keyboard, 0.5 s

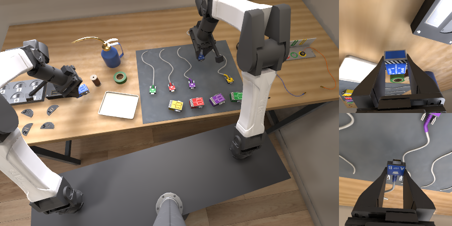R 141 585 544, -9 97 24, -95 -2 -30, 31. L -412 624 375, 30 92 25, -57 -3 82, 40. Camera 681, 0 91 41, 100 0 0

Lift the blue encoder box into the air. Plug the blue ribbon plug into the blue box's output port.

R> a22 r27 s29 k4 e16 j2 x10 L> d17 f10 s82 q18 x10
